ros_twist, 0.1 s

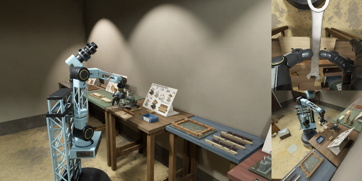R 355 354 939, -8 9 -99, -58 80 12, 14, tips 0 -22 159, 30 95 176, 0 16 161, -30 95 176. Base. Camera 505 -1556 1564, 1 97 -23, 100 -1 -1

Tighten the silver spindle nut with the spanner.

twist: {linear: {x: -0.059, y: 0.022, z: 0.003}, angular: {x: -0.01, y: 0.06, z: 0.00}}
gripper: {position: 0.000}
thumb: {thumb_x: 0.000, thumb_y: 0.000, thumb_z: 0.000}
index: {index_x: 0.000, index_y: 0.000, index_z: 0.000}
middle: {middle_x: 0.000, middle_y: 0.000, middle_z: 0.000}
ring: {ring_x: 0.000, ring_y: 0.000, ring_z: 0.000}
cmd_vel: {linear: {x: 0.000, y: 0.000}, angular: {z: 0.00}}
